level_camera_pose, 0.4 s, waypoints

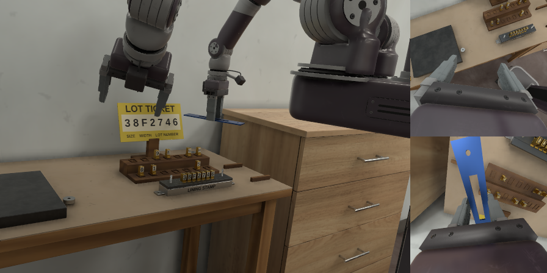R 48 189 1234, 0 100 1, -43 1 -90, 41. L -131 91 697, -23 73 64, 97 19 14, 94. Base. Camera 1147, 2 21 98, 100 -10 0
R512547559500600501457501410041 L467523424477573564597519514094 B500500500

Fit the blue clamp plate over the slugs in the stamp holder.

R507548529501600500509500400031
